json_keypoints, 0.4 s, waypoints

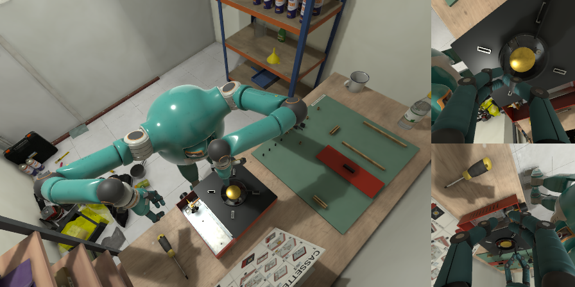R 359 -262 201, 7 25 -97, -98 19 -2, 17, tips 0 -18 145, 12 17 147, -12 16 146. L 366 9 156, -5 3 -100, 93 -37 -6, 0, tips 0 7 145, 12 -7 146, -12 -7 146. Base. Camera 719 -118 972, -53 18 -83, 49 86 -13
{"right": {"points": [351.0, -292.2, 316.7, 377.1, -265.2, 201.3, 340.5, -258.2, 200.6], "thumb": [0.0, -17.7, 145.3], "index": [11.5, 17.2, 146.8], "middle": [-11.5, 16.4, 146.4]}, "left": {"points": [372.3, 4.9, 275.3, 375.0, 4.8, 154.9, 356.5, 12.3, 156.2], "thumb": [0.0, 7.4, 144.6], "index": [11.5, -7.5, 145.9], "middle": [-11.5, -7.1, 146.1]}, "base": [0.0, 0.0, 0.000]}

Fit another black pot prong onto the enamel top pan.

{"right": {"points": [350.8, -292.3, 316.9, 377.1, -265.3, 201.4, 340.1, -258.2, 200.8], "thumb": [0.0, -17.3, 145.0], "index": [11.5, 18.0, 146.7], "middle": [-11.5, 17.3, 146.1]}, "left": {"points": [367.3, -62.1, 263.4, 368.8, -62.7, 143.0, 352.2, -51.5, 144.4], "thumb": [0.0, -6.9, 136.8], "index": [11.5, 3.4, 141.0], "middle": [-11.5, 3.6, 141.1]}, "base": [0.0, 0.2, 0.000]}
